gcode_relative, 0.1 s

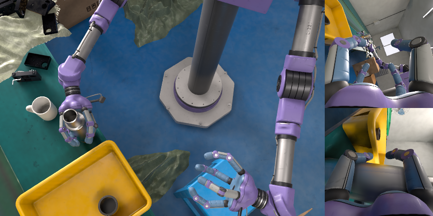R 720 -336 120, 83 52 -21, 50 -52 69, 50, tips 0 -36 180, 40 0 179, -1 34 179, -28 1 179. L 714 129 303, -4 -99 12, 43 9 90, 100, tips 0 59 179, 60 0 179, 0 -60 179, -59 0 179. Camera 879 55 1289, -32 -11 -94, -34 94 0

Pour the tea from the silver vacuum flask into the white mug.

T1 G91 G1 X0.0 Y0.0 Z0.0 A0.0 B0.0 C0.0 S26.8
T1 M100 (thumb) 0.0 5.0 -4.3
T1 M100 (index) -15.9 -0.2 -6.5
T1 M100 (middle) 0.3 -15.4 -7.0
T1 M100 (ring) 10.3 -0.2 -6.3
T2 G91 G1 X0.0 Y0.0 Z0.0 A0.0 B0.0 C0.0 S99.9
